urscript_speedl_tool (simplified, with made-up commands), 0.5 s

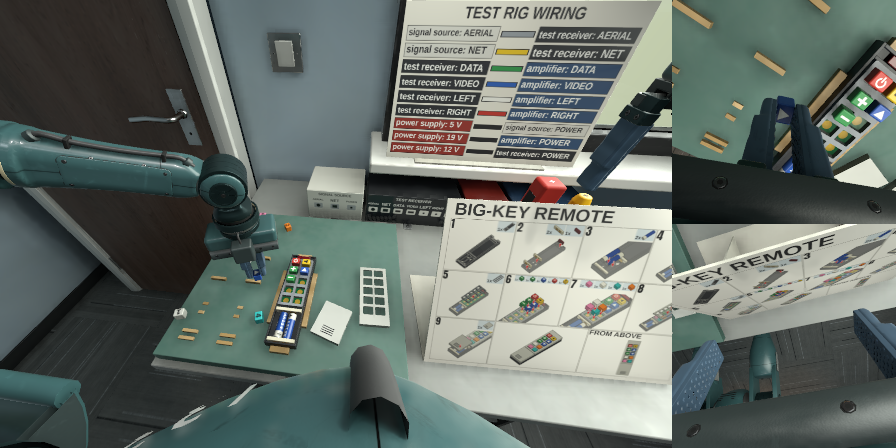R 346 150 228, -1 100 1, 99 1 -12, 110. L -160 402 295, -1 100 0, 97 1 24, 14. Base. Camera 496, 0 68 73, 100 0 0

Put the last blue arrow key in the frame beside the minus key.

right: speedl(in_tool([0.000, 0.000, 0.000, 0.00, 0.00, 0.00]), a=5)
right: rq_move(0)
left: speedl(in_tool([-0.012, 0.082, -0.013, 0.00, 0.00, 1.79]), a=5)
left: rq_move(233)
set_base([0.000, 0.000, 0.000])
